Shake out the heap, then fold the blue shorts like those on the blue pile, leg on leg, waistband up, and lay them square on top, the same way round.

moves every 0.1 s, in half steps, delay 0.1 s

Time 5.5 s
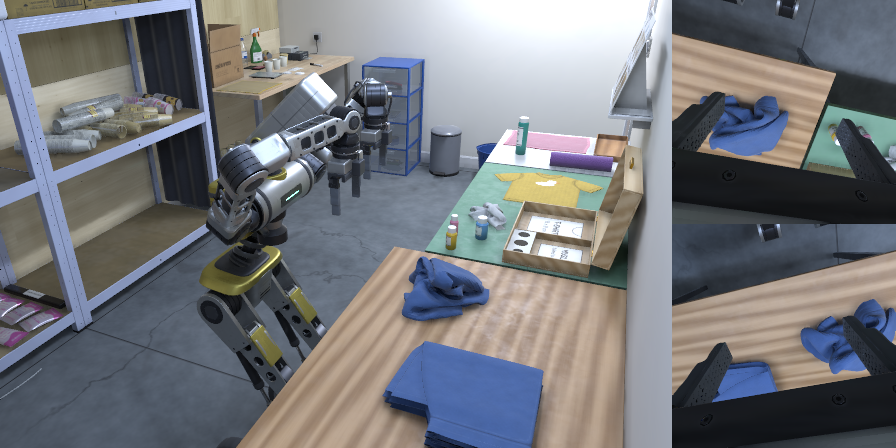C526 R502644583500600500543500590110e447602537 L523643638500600500543500590110e521604709

hold
R503500484 L501506496
R510502461499500497500 L504514489
R514504442 L508520482
R515502431499500497500 L509522478
R518502424497500495500e484518476 L512524476
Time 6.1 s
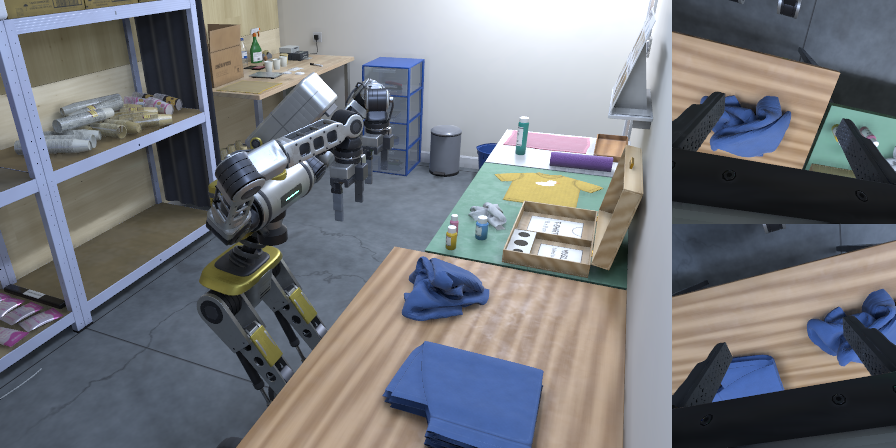C526 R505645570502600499543500590110e445606532 L525647634500600500543500590110e522604706

R522504419e484518478 L512528475
R523502415497500495500 L510530474
R523504409497500495500 L511530472
R521504406497500495500 L512530470
R522504404497500495500 L513532471
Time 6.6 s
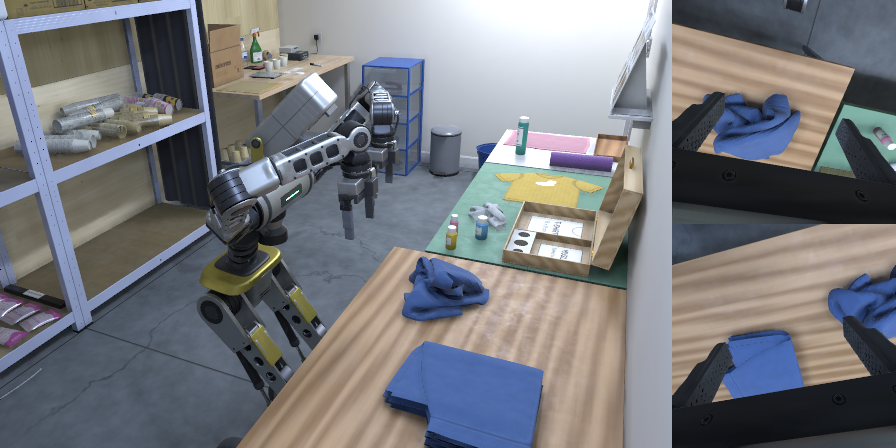C526 R510646547506600498542499591110e442612526 L528655627500600500543500590110e526605699

R524504405497500497500e497514489 L513534473
R524504405497500497500 L513532473
R523502409495500494500 L511530472
R521504412 L511530472
R522502419497500495500 L510528474e504504474
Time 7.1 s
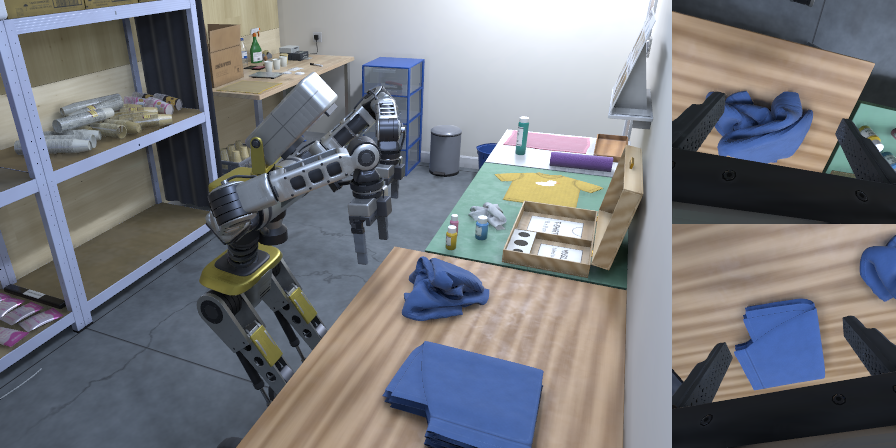C526 R517647521510599496542500591110e443616523 L531664620500600500543500590110e530608692

R520502424497500495500 L509526478
R517502432497500495500 L509522480
R515502440 L508520482
R511502459 L506514487
R505500483
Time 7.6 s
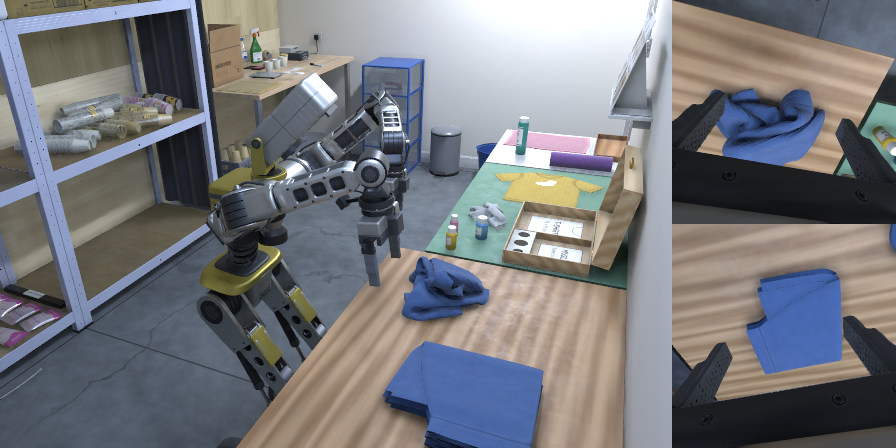C526 R521647504513599495542499591110e449619524 L533670614500600500543500590110e531609686

R501500498498500499500
hold
L500500500500500500472
L511512504
L530532512
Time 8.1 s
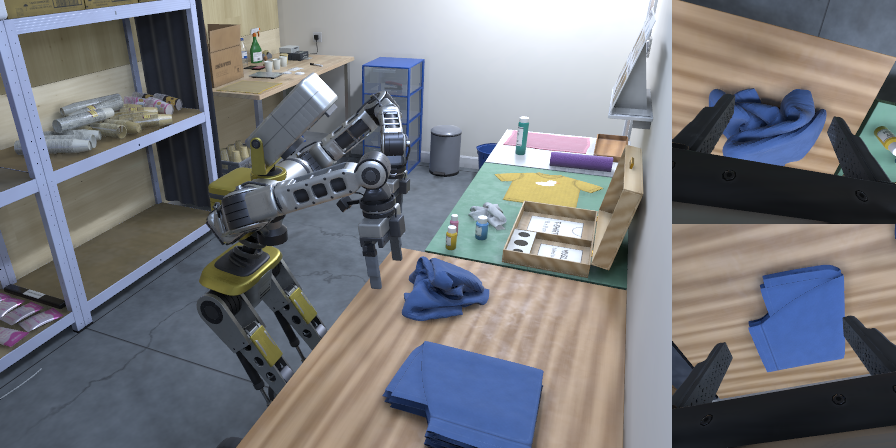C526 R521647504513599494542500591110e449619524 L534671614500600500543500590082e531610686

L545550516
L550560516e520528510
L548568515e519530506
L544576514e522534505
L537582510e521538498
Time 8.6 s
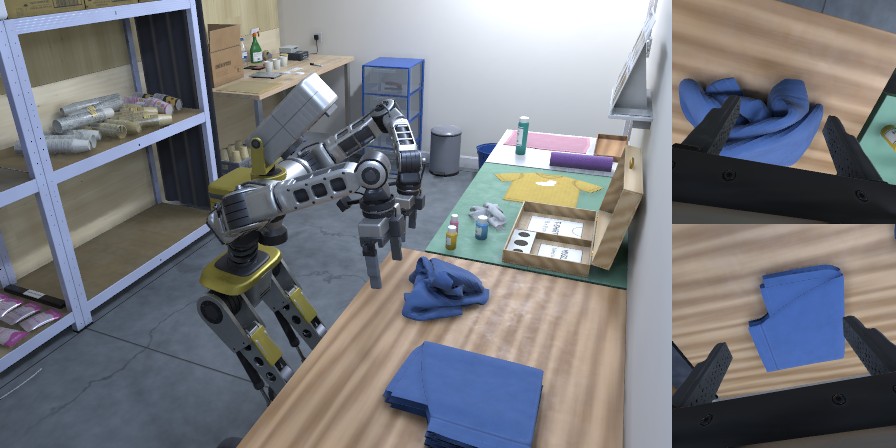C526 R521647504513599494542500591110e449619523 L547688619500600500543500590082e537618689

L528586505e519538491
L518586502e518536489
L513582500
L508576501
L506568500
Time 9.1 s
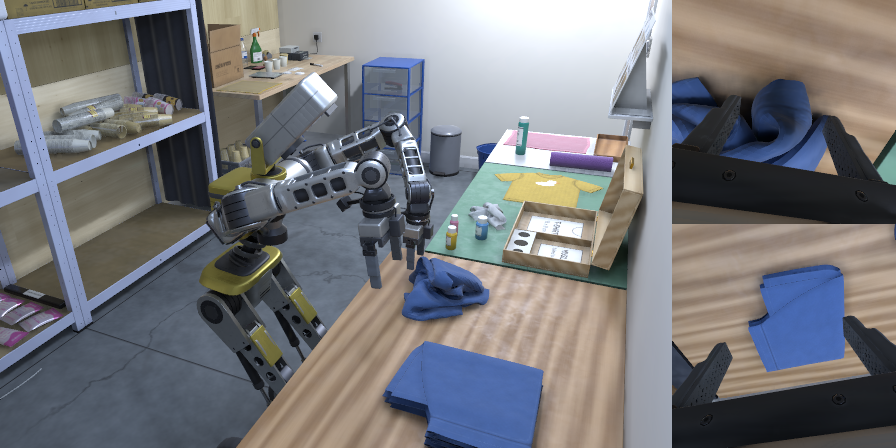C526 R521647504513599494542500591110e449619523 L552711619500600500543500590082e542629685

L504546499
L500518500
L498502499
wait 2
L500502500
L500506500
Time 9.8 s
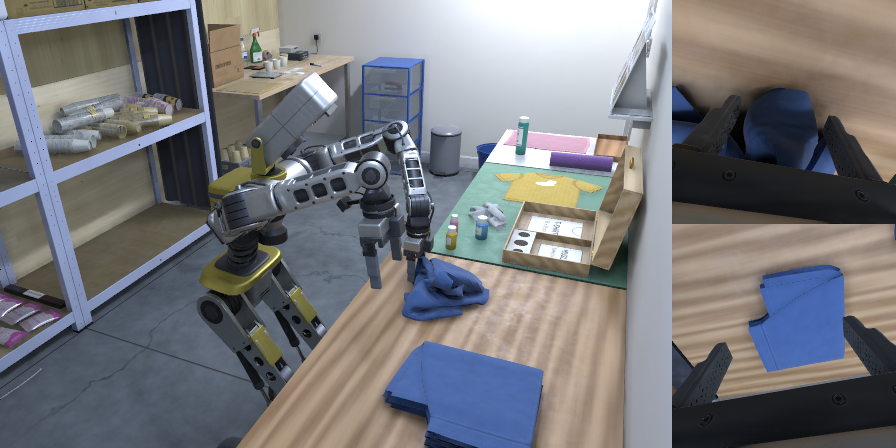C526 R521647504513599494542500591110e449619523 L552717619500600500543500590082e543632684

L500510500
L502510501
L502508501
L500508500
L500510500
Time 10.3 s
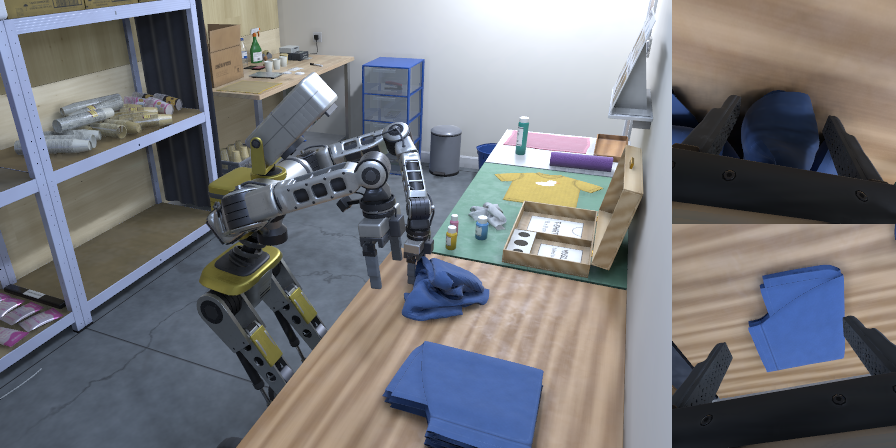C526 R521647504513599494542500591110e449619523 L552720619500600500543500590082e544634684

L500510500e499498496
L500510500e499500496
L500510500e503512503
L500510500e505516506
L500510500e505516506
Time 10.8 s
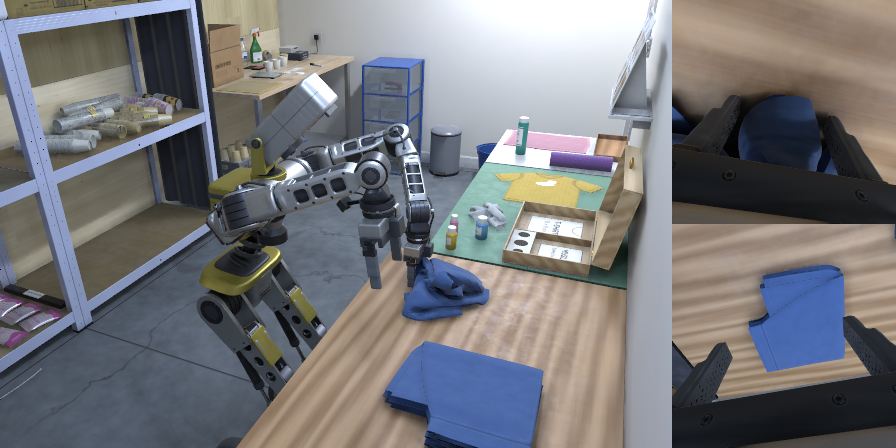C526 R521647504513599494542500591110e449619523 L552722619500600500543500590082e544635683

L500500500e500500500
hold
hold
hold
hold
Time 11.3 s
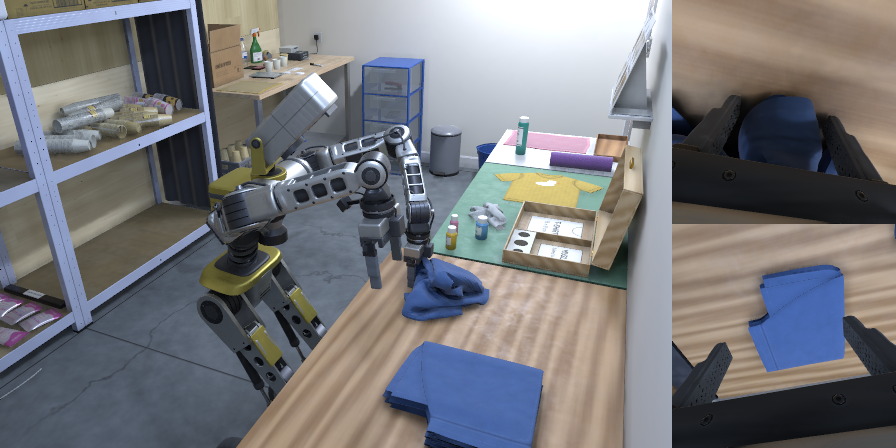C526 R521647504513599494542500591110e449619523 L552722619500600500543500590082e544635683

hold
L500500500500500500460
L500500500500500500460
L500500500500500500460
L500500500500500500490
L500500500500500500490
L500500500500500500490
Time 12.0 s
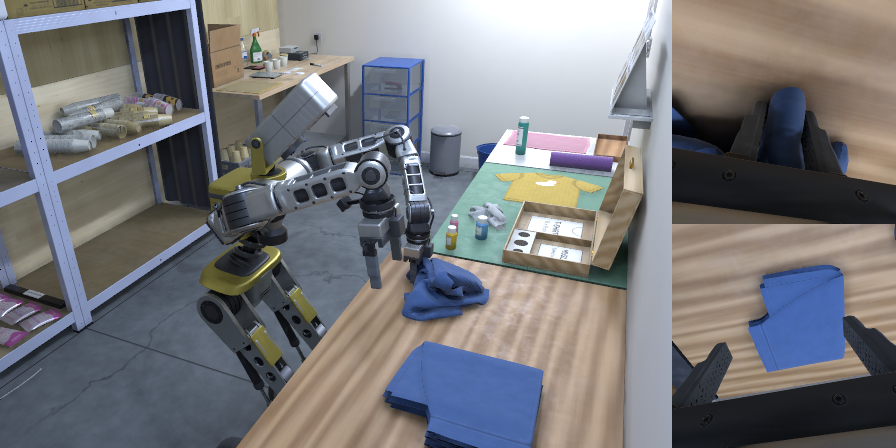C526 R521647504513599494542500591110e449619523 L552722619500600500543500590024e544635683

L500500500500500500490
L500500500500500500490
L500500500500500500493
L500500500500500500493
hold
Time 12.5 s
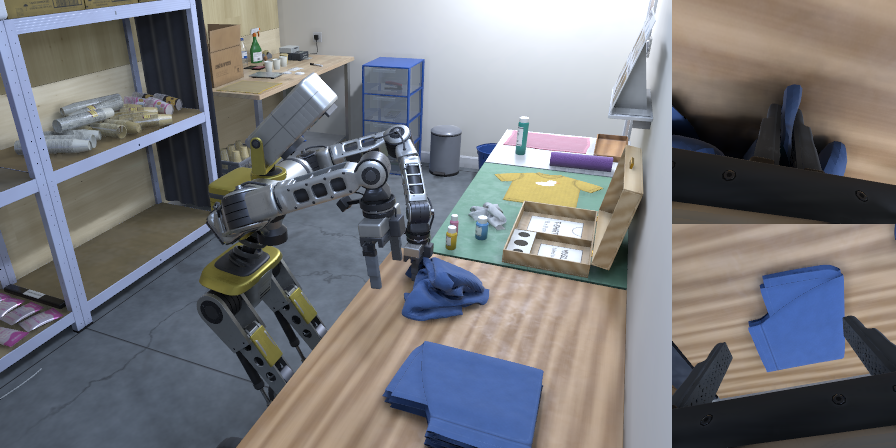C526 R521647504513599494542500591110e449619523 L552722619500600500543500590008e544635684

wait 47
R496506520500498500500 L501482503
R494514540500494500500 L501462503
R490518551500492500500 L502450501
R488520557501494503500 L504444501
R488522563501492503500 L504436501
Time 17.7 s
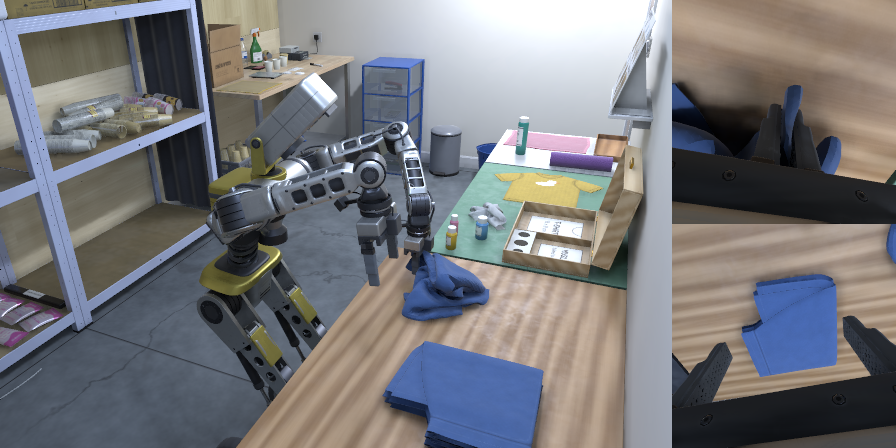C526 R519651513513599494538500592110e444620521 L553714620500600500543500590008e543631686

R489522568500490500500 L506432502e488468511
R486524571500490500500 L506430502e486466510
R485526573501490503500 L506426502e486470510
R487528575501490503500 L508424502e486472510
R486528577501490503500 L508424502e487472508
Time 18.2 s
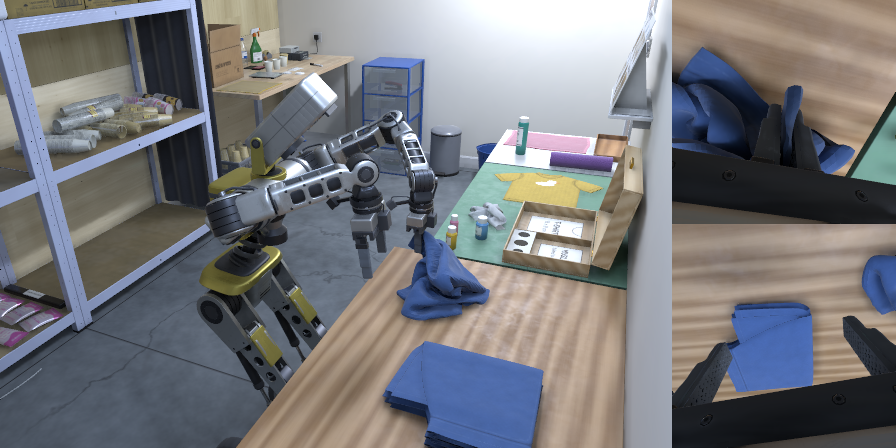C526 R516658534512599495529501596110e441621520 L554692620500600500543500591008e540623689

R486526577502490501500 L508424502e486474506
R487526575501490503500 L510426503e486476504
R487526574501490503500 L510430503e487478502
R488524570502490501500 L508432502e487478500
R488522563502492501500 L508438502e488480498
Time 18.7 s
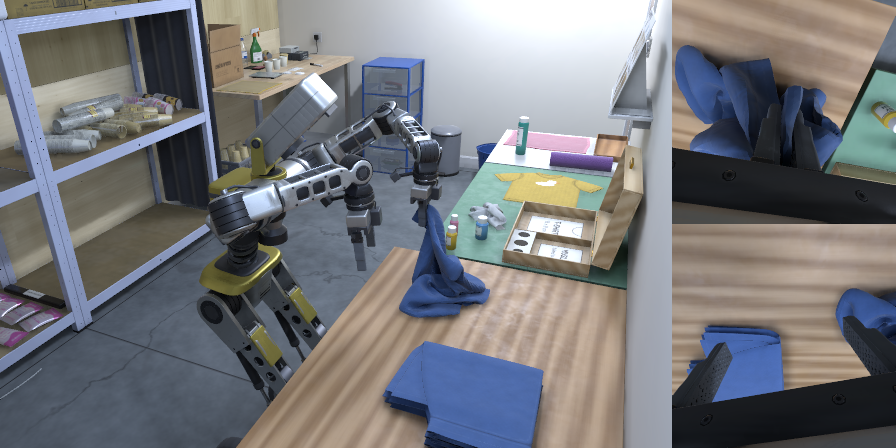C526 R512665555511599497520501598110e443619521 L557672621500600500543500590008e536616690

R488520557501492503500 L508442502
R490520551501492503500 L508448502
R492516544500494500500e513490511 L508456502
R496508526e506490508 L504474501
hold
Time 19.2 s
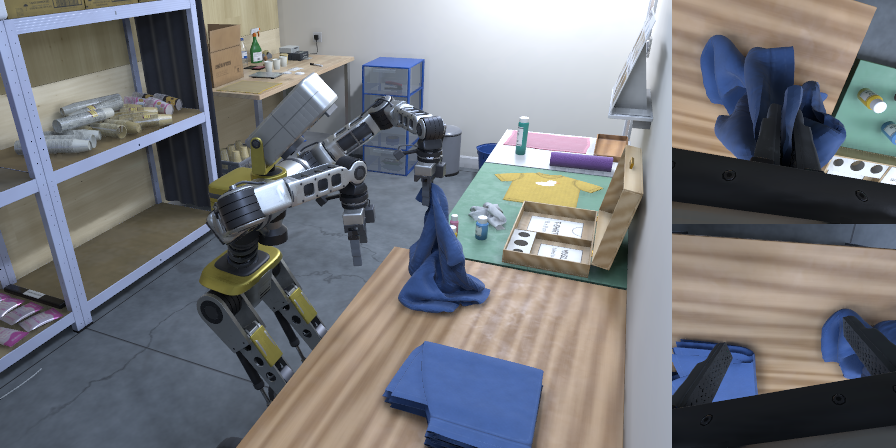C526 R509670568511599498514501599110e447617524 L558660622500600500543500590008e534613689

R500500500
hold
hold
hold
hold
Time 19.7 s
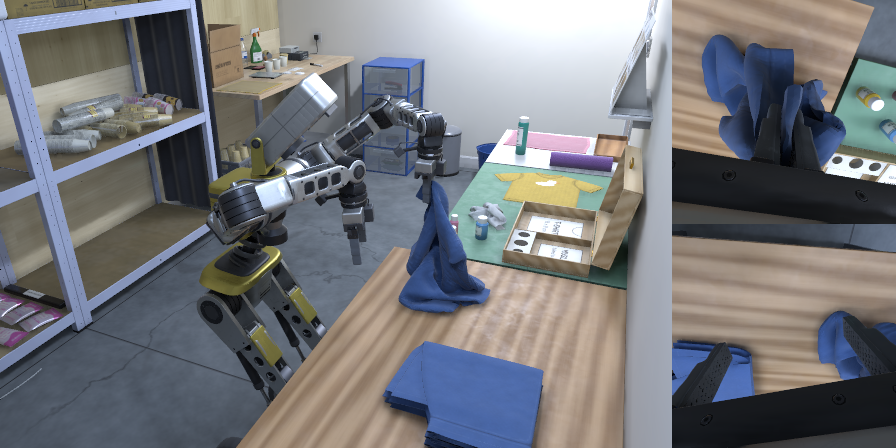C526 R509670568510599498514501599110e447617524 L558660622500600500543500590008e534613689

hold
hold
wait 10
L487508500499500497500
L475518500
L468524500
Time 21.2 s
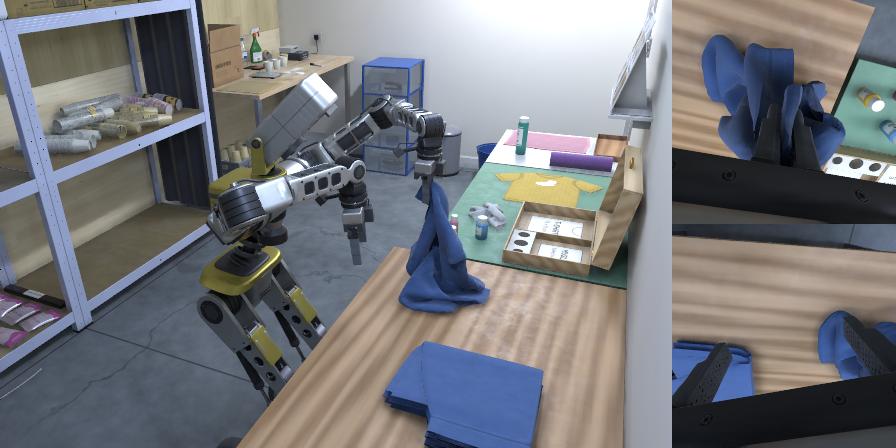C526 R509670568510599498514501599110e447617524 L556662622501600500543500590008e534613690

L471528499
L473530498
L475532498e501502504
L482536498e501502503
L487538496
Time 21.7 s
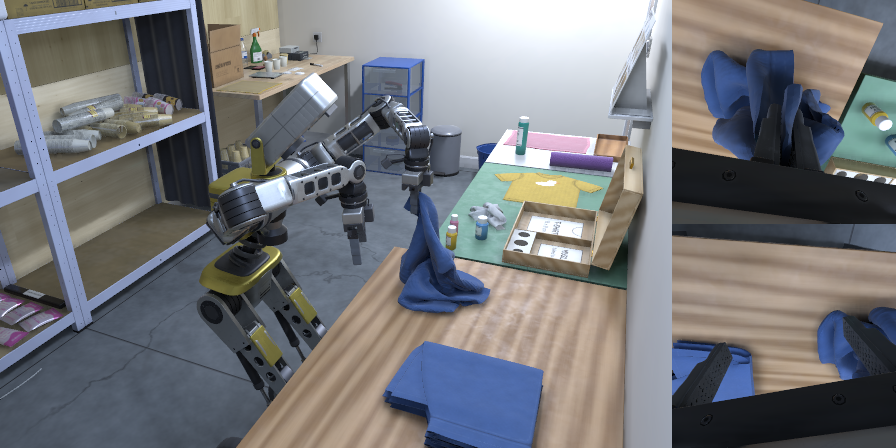C526 R509670568510599498514501599110e447617524 L549671621501600500543500590008e534614692

L497540497
L506540495
L517542493
L525544489
L530544486
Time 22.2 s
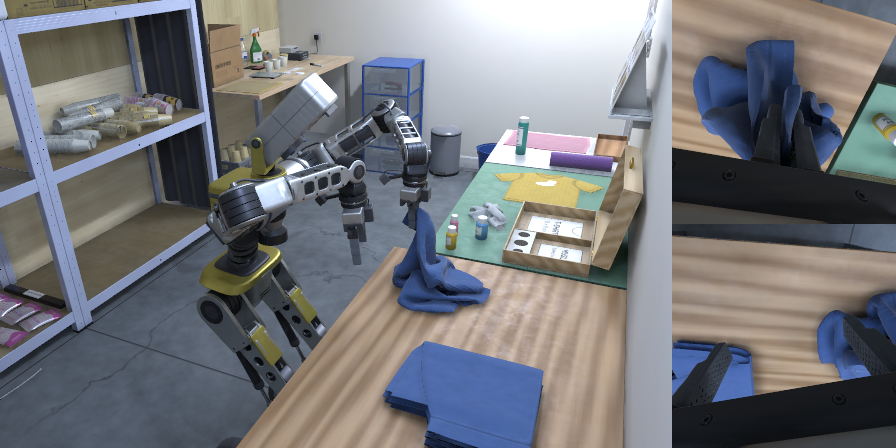C526 R509670568510599498514501599110e447617524 L551682620501600500543500591008e538619690

L532542485e512518476
L532538485e510516476
L530536484e509520478
L530536486e509522478
R500500500 L530532486
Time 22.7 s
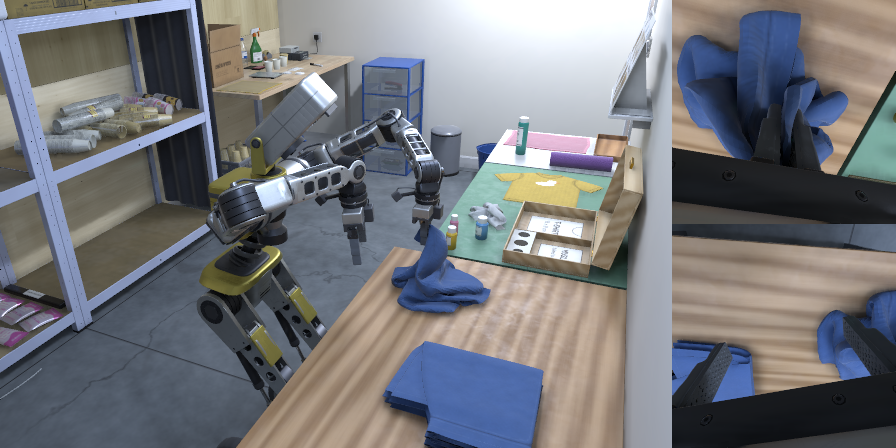C526 R509670568510599498514501599110e447617524 L559693616500600500543500590008e540625684

L530530486
L528528486
L528524486
L525522487
L525520489
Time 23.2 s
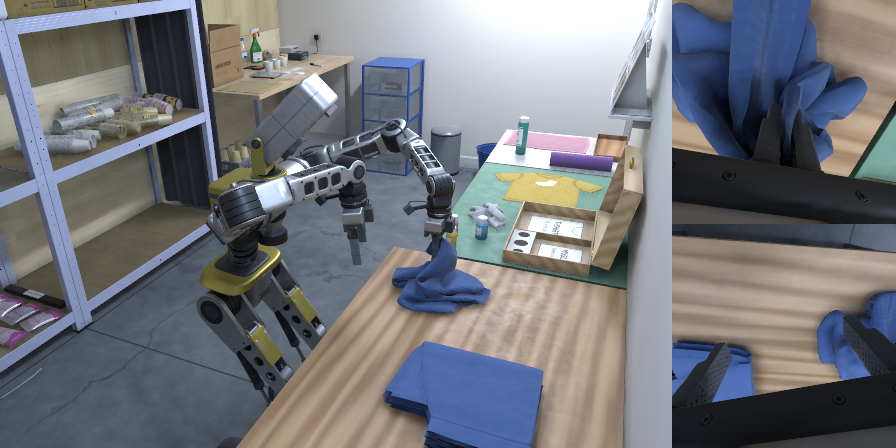C526 R509670568510599498514501599110e447617524 L567701612501600500543500590008e543631678

L522516490
L513510493
hold
hold
hold
L500500500500500500540
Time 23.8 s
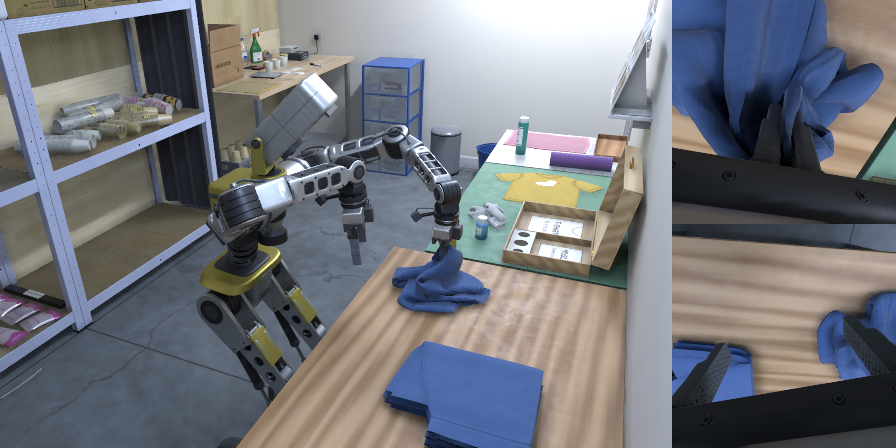C526 R509670568510599498514501599110e447617524 L571704610501600500543500590008e543633676

hold
hold
hold
L500494500
L497466501500494500500
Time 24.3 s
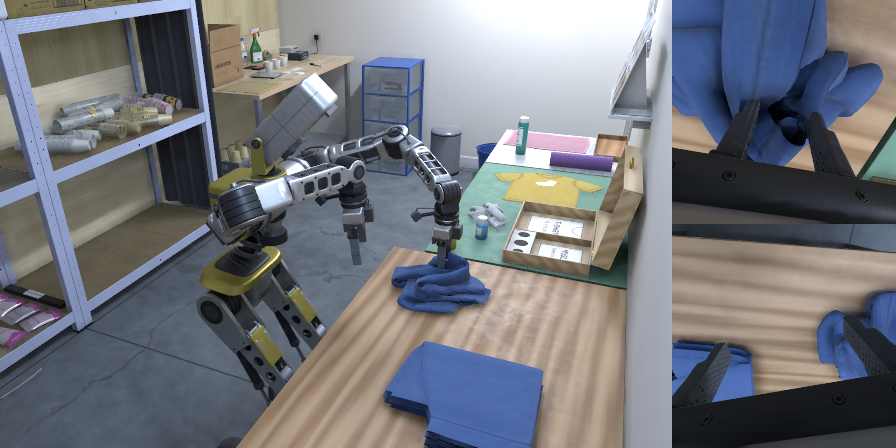C526 R509670568510599498514501599110e447617524 L571704610501600500543500590048e543633676

L495442503500490500500e490468505
L492438504500488500500e488464505
L492448504501486503500
L492470506501480503500
L490492505500476500500
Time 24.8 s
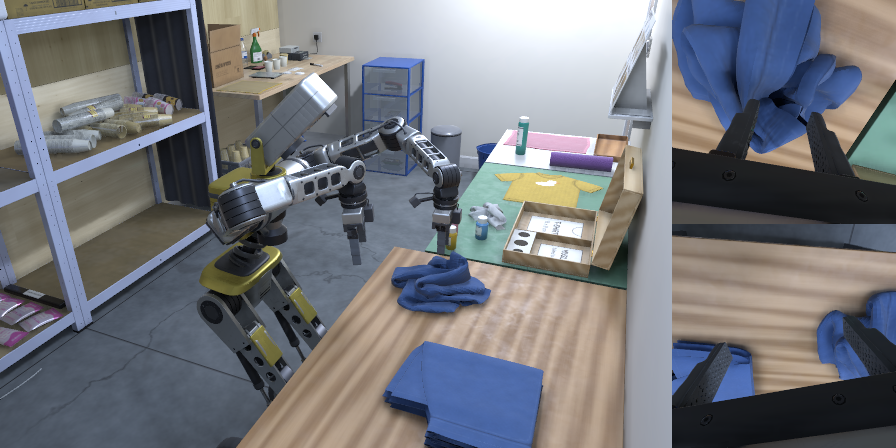C526 R509670568510599498514501599110e447617524 L569690611500600500532500595048e541626677

L486500506500474500500
L486500506500472500500
L483500507500470500500
L481500509500470500500
L479500508500468500500e493482510
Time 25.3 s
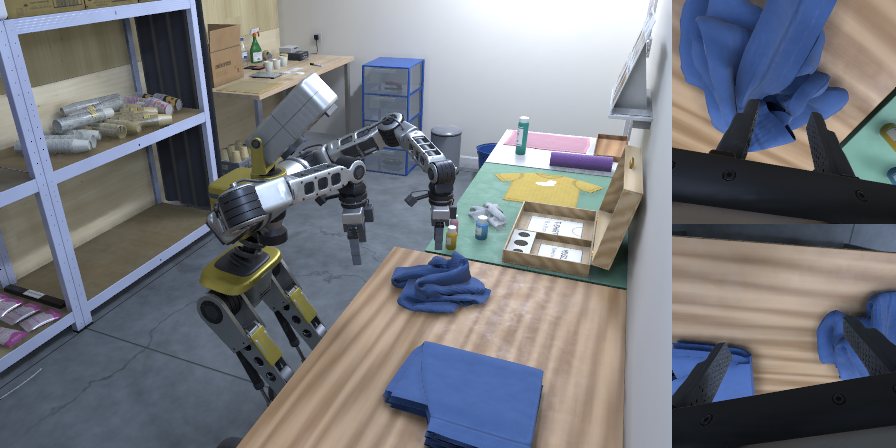C526 R509670568510599498514501599110e447617524 L565690613500600500506500600048e540624680

L477500507500468500500e491480510
L474500509500468500500
L474500509499466502500
L474500509499464502500
L472500510500466500500
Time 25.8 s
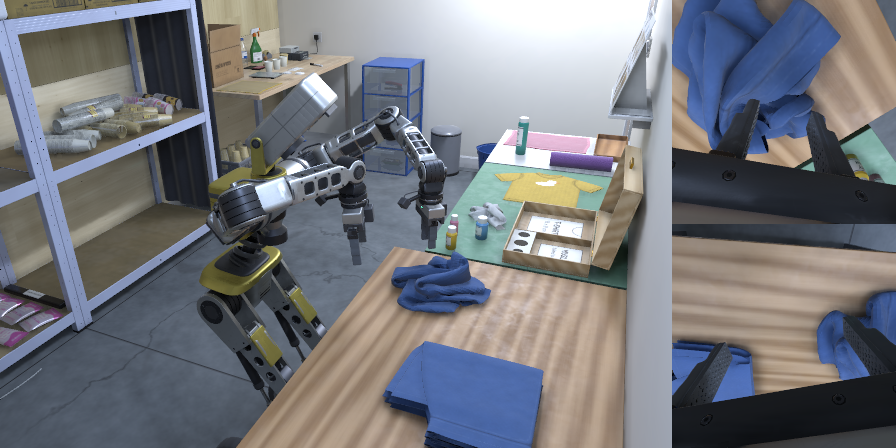C526 R509670568510599498514501599110e447617524 L558690615500600500474500597048e538619683

L472500510500466500500
L474500509500464500500e487480507
L474500509500466500500
L474500509500466500500
L477500507500466500500
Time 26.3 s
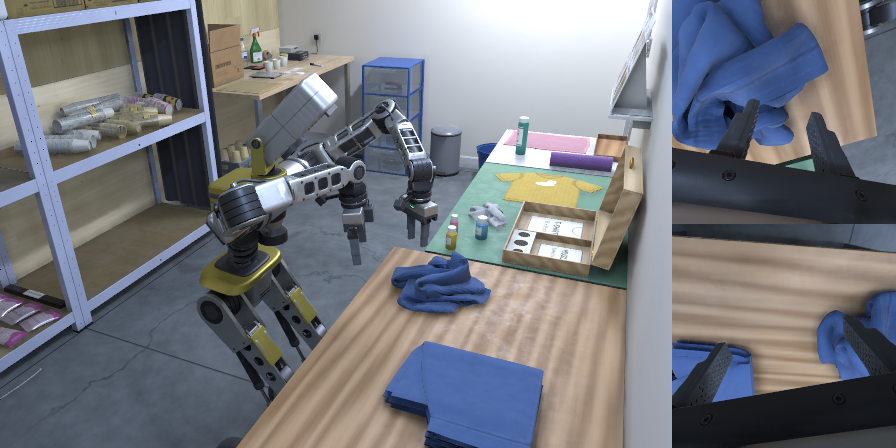C526 R509670568510599498514500599110e447617524 L550690618500600500444500583048e535615686

L479502508502468501500e498496508
L481504507500468500500e503504509
L484510505500468500500e502504507
L484522505500470500500
L484534505500472500500
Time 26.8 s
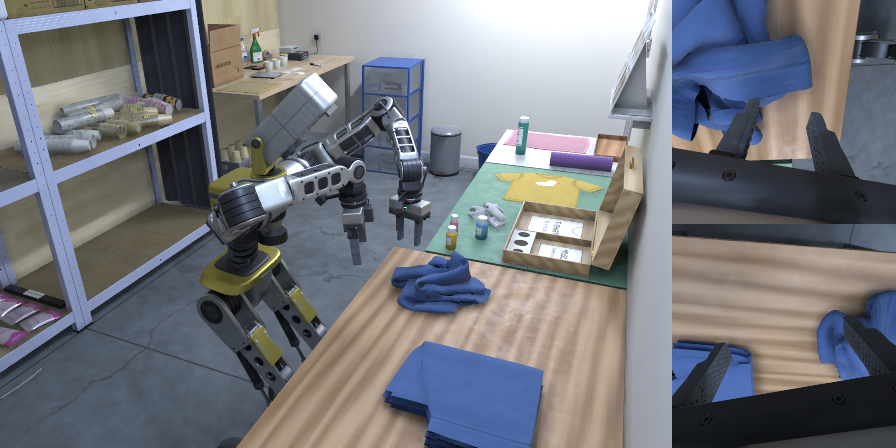C526 R509670568510599498514501599110e447617524 L545692620500600500421500561048e535614687

L484542503500474500500
L486546504500476500500
L488546505499476502500
L491546503499478502500
L491544503500480500500e502502482
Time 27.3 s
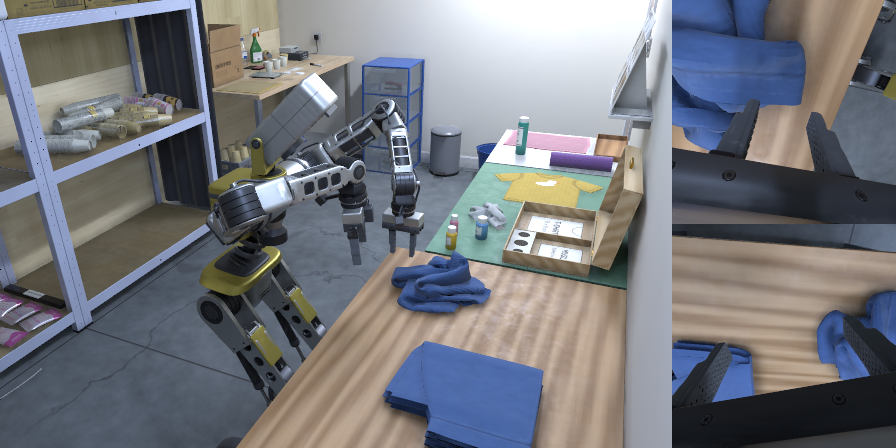C526 R509670568510599498514501599110e447617524 L541704621500600500408500540048e536617685

L491536503500482500500e501500484
L496518501
L500506500
L500500500
hold
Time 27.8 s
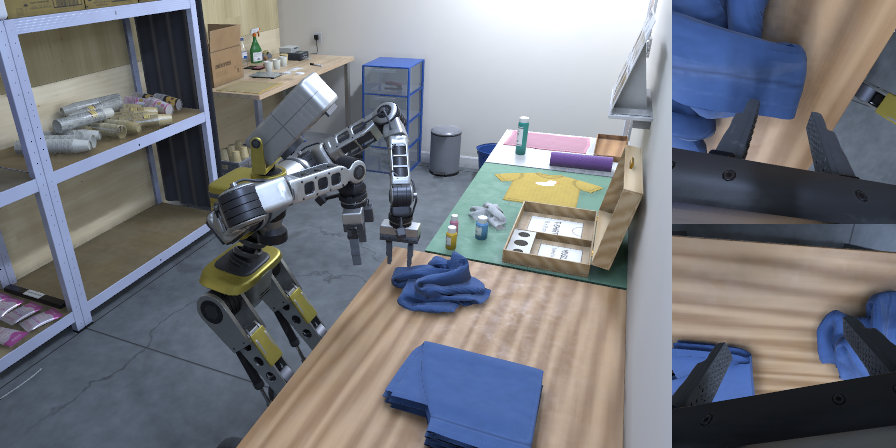C526 R509670568510599498514501599110e447617524 L540710621500600500405500531048e537617683

L500502500
L499514502500498500500
L499526504
L499532504501498498500
L499536504501498498500
L499534504500498500500
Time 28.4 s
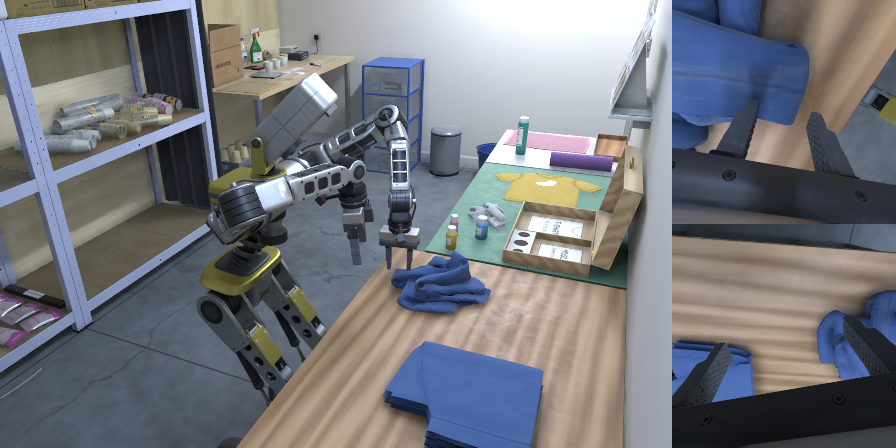C526 R509670568510599498514501599110e447617524 L540717622501600500404500529048e538620680

L499528504500498500500
L499516502
hold
hold
hold
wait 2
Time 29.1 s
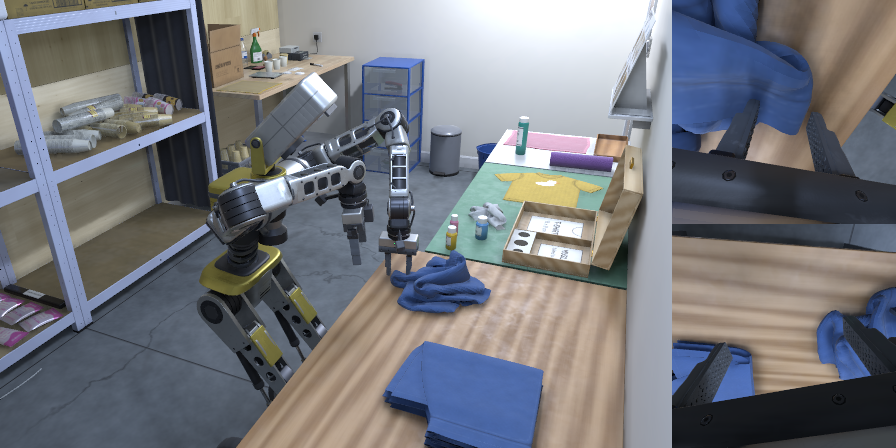C526 R509670568510599498514501599110e447617524 L539720622501600500404501528048e539621679

hold
hold
L499506502
hold
L499504502
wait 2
L500504500499500502460
L500504500499500502460
L499504502501500503490
L500502500502500501495
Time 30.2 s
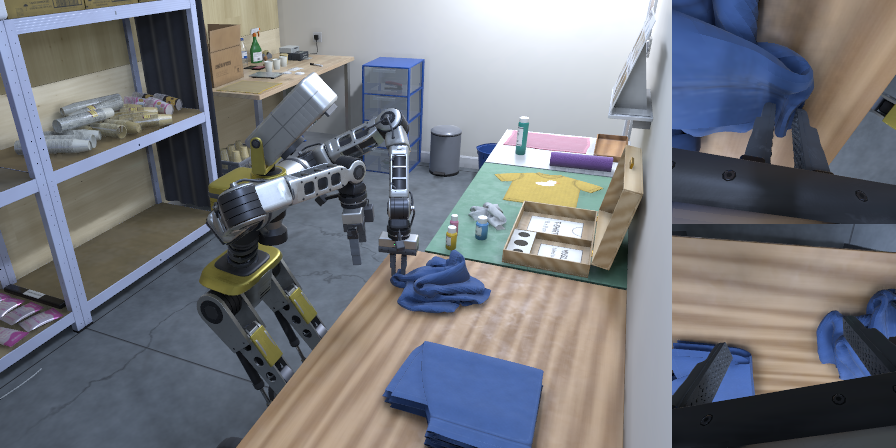C526 R509670568510599498514501599110e447617524 L539721622501600500404501528020e539621680

hold
L500504500
hold
L500504500
hold
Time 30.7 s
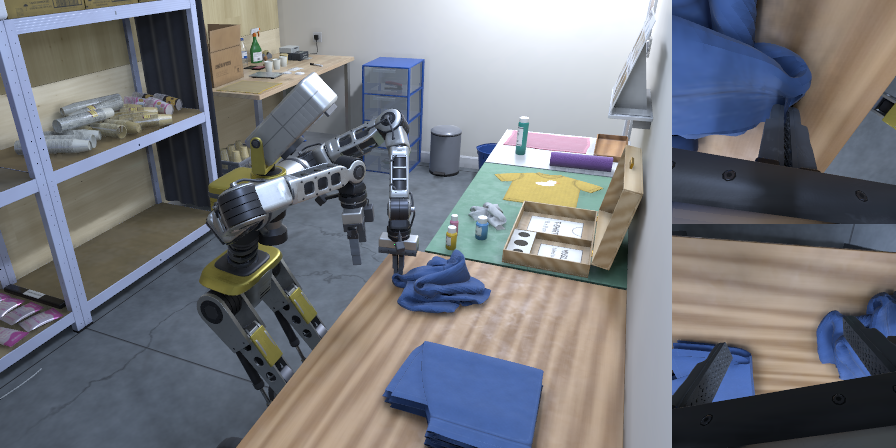C526 R509670568510599498514501599110e447617524 L539721622501600500404501528003e539621679

L500506500
hold
hold
hold
hold
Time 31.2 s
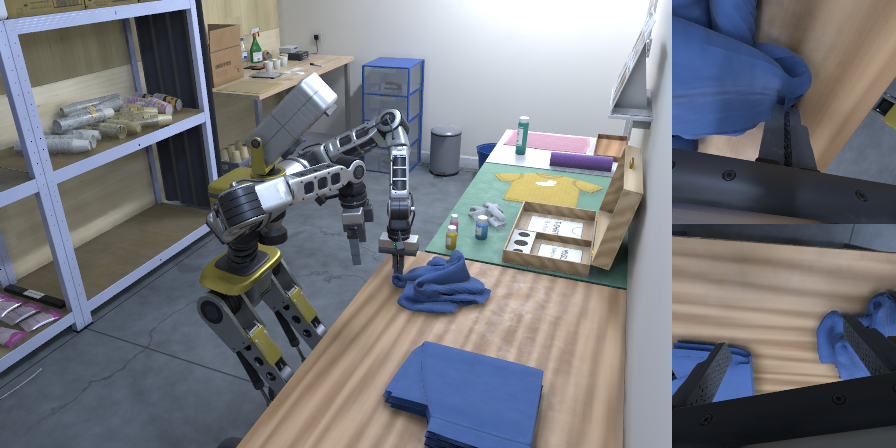C526 R509670568510599498514501599110e447617524 L539721622501600500404501528003e539622679

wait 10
R501500498501498498500 L502480501500506500500
R499502496501496498500 L504454499499510502500
R497502495501496496500 L505438497499512502500
R497502495501496496500 L507434498500514500500
R497502495501494496500 L507430498500516500500
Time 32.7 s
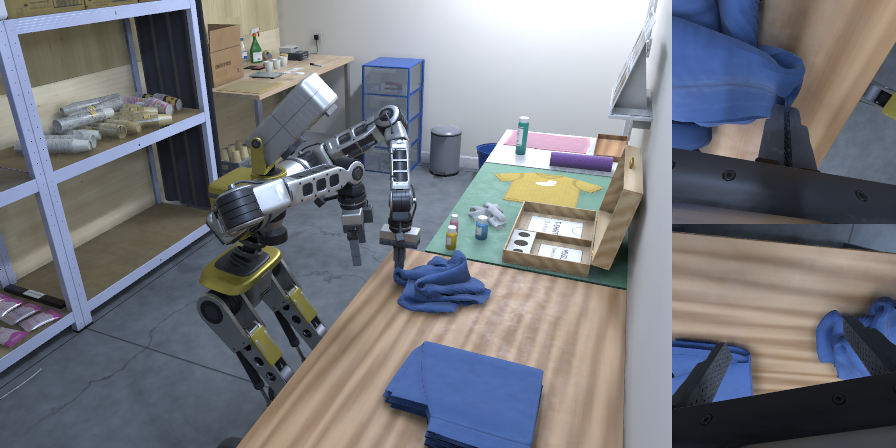C526 R509670567513599499512500599110e445618523 L540711622500600500407500536003e537618685

R500502494499494496500 L508428496500516500500
R500502494499494496500 L508428496500518500500e484478516
R498502493500494494500 L508430496500520500500e484478512
R496502492500494494500 L509432497501524496500
R498502493502494494500 L512432495502528494500
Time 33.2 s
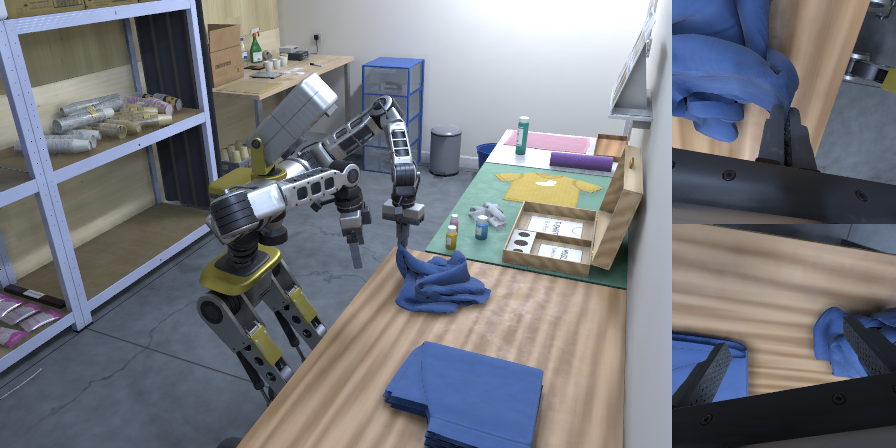C526 R509671565517598500506499600110e442621520 L542691621501600500414501551003e533612689

R498502493502494494500 L512430495504530493500
R498504493500494494500 L511428493504532493500
R496504492500492494500 L511426493502532492500
R496502492500492494500 L513428493502532492500e484478499
R499502491500492494500 L513428492502534492500e482478496
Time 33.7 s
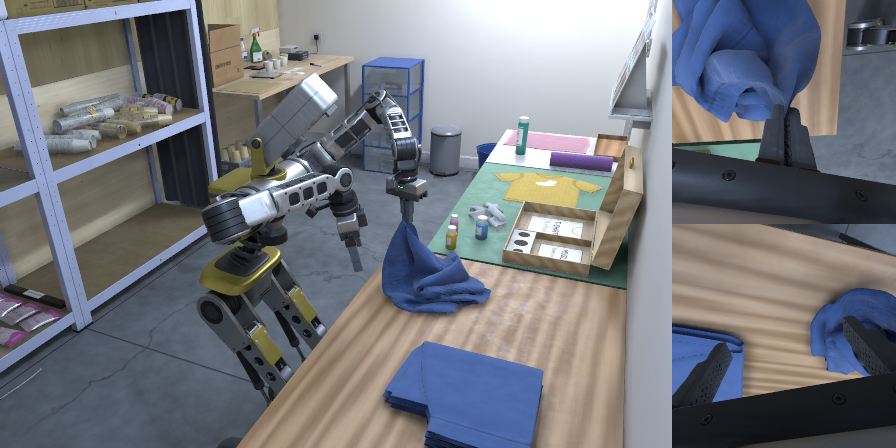C526 R508672563523597502499498600110e438623518 L546671620508600501433505574003e529607690

R499504491502494494500 L511426491503534490500
R497504491502494494500 L512428489503534490500
R496502492500492494500 L512430489502534492500
R498502493500492494500 L512432489502534492500
R498502493500494494500 L512434489503534490500
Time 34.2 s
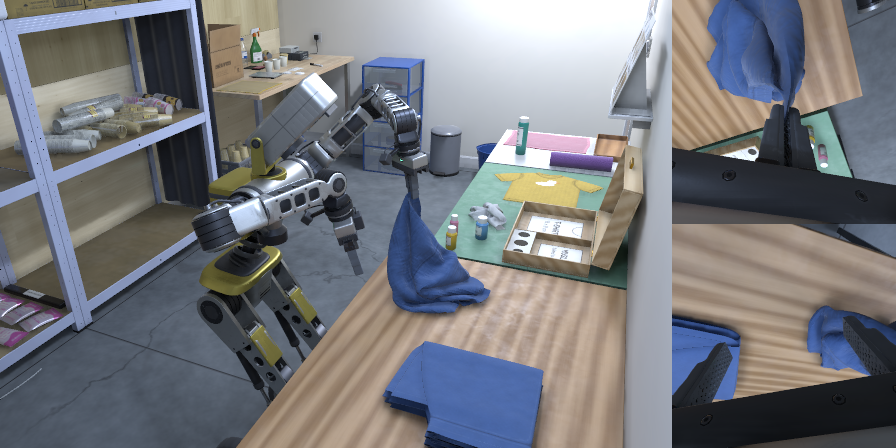C526 R507672561529596504492498600110e433627516 L549651617516599500461507592003e526604687

R496504492500494494500 L512436487503534490500e486486485
R496504492500492494500 L512438487501532492500e486486485
R499502491502492494500 L511442487501532492500e488490486
R498502493502494494500 L511448487502532492500e491492482
R496502492500494494500 L511452487502530492500
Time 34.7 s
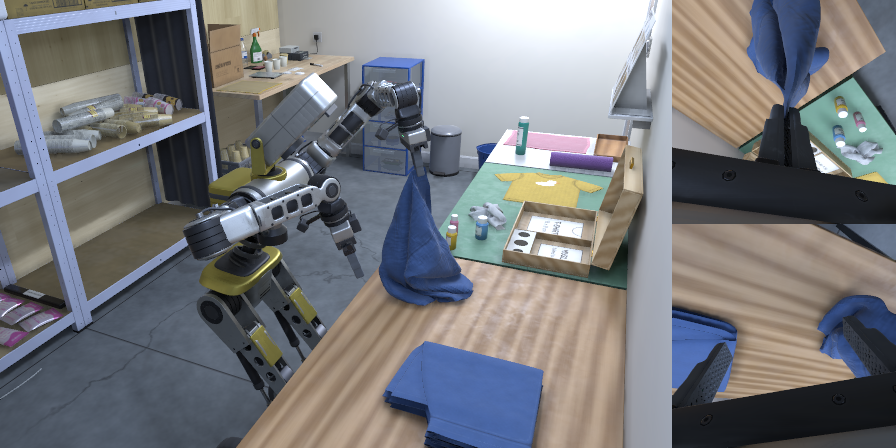C526 R507673558534594507485498599110e429631514 L553633613524597495495506600003e523600683

R496502492499494496500 L511454487502530492500
R498502493499494496500 L509458486502528492500
R498502493500494494500 L508462488502526492500
R498502493502494494500 L508464488502526494500
R497502495501494496500 L508468488502526494500
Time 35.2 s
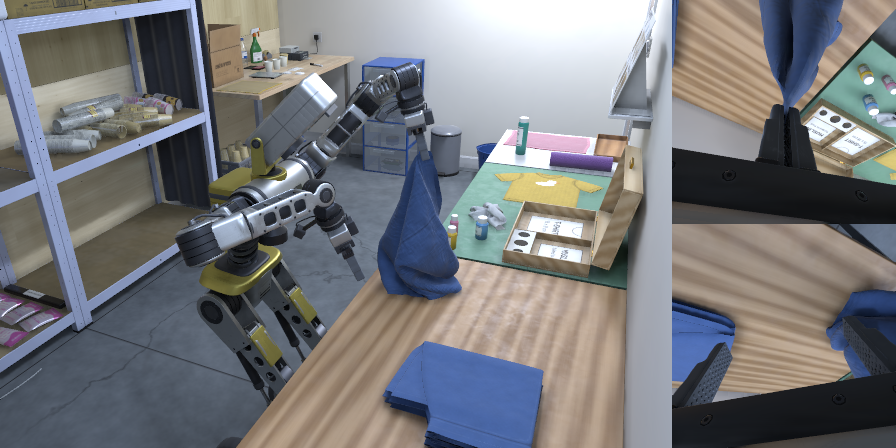C526 R506674556539592509479499598110e424634513 L555622610528596491519504598003e521599678

R497502495501494496500 L508474488502524494500
R497502495499496496500 L506476487502522494500
R499500496499496496500 L506478489502520494500
R499500496 L505482491502516494500
R499500497501498498500 L504490495501510498500
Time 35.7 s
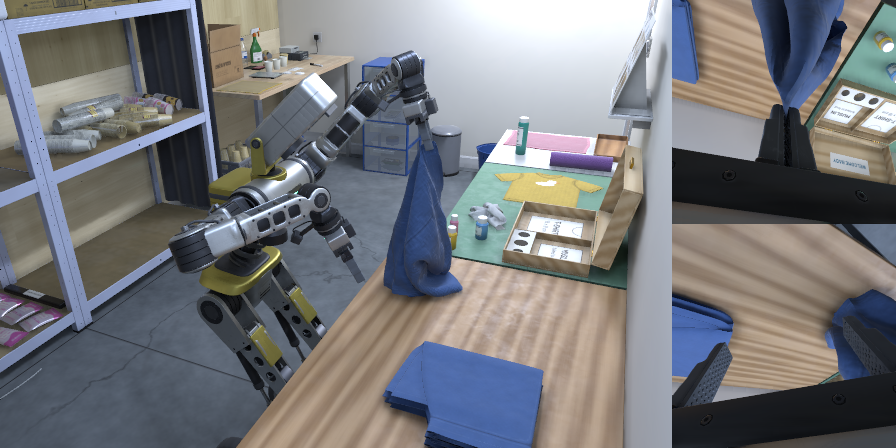C526 R505674555542590511475500597110e422636512 L557615606531594486541500591003e520599674

hold
hold
hold
hold
L500498500
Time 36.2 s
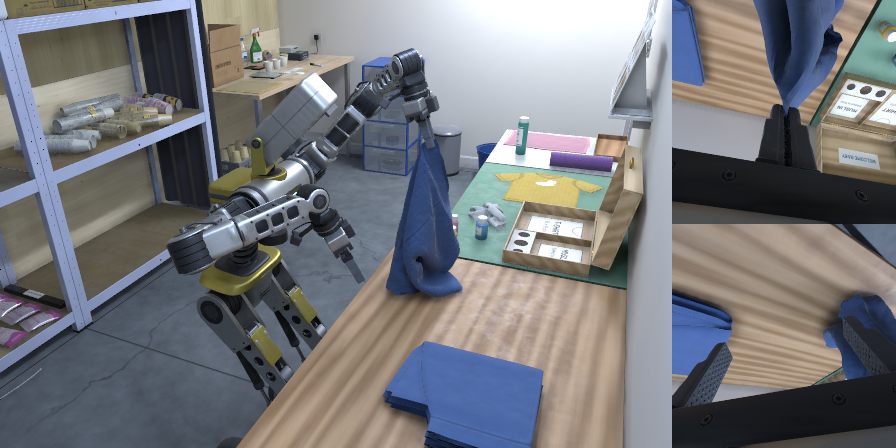C526 R505674555542590512474500597110e421636512 L557615606530594486542500591003e520599673

hold
hold
hold
hold
hold
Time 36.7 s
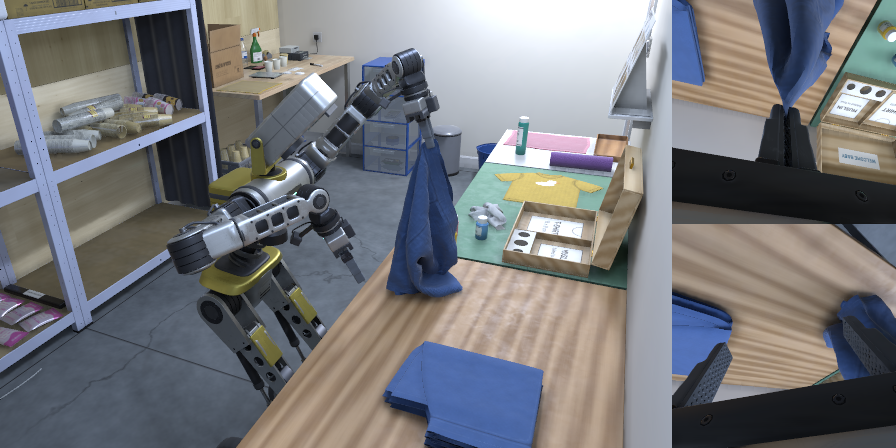C526 R505674555542590512474500597110e421636512 L557615606530594485542500591003e520599673

hold
hold
hold
hold
hold
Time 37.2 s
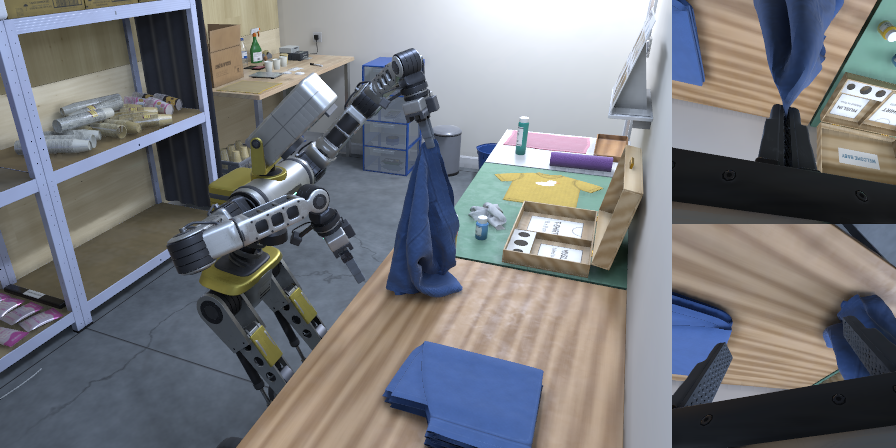C526 R505674555542590512474500597110e421636512 L557615606530594486542500591003e520599673

hold
hold
hold
hold
hold
